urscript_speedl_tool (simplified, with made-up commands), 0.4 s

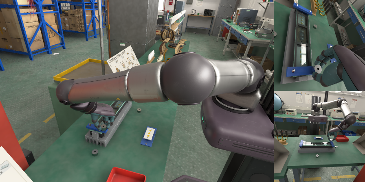R -118 461 513, 0 100 -1, 75 1 67, 17, tips 16 30 124, 24 62 125, 6 62 126, -10 43 56, -22 42 51. Base. Camera 1376, 2 49 87, 100 -4 0

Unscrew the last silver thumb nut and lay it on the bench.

speedl(in_tool([0.001, -0.002, -0.002, 0.01, -0.01, -2.03]), a=5)
rq_move(250)
set_thumb([0.000, 0.000, 0.000])
set_index([0.000, 0.000, 0.000])
set_middle([0.000, 0.000, 0.000])
set_ring([0.000, 0.000, 0.000])
set_little([0.000, 0.000, 0.000])
set_base([0.000, 0.000, 0.000])
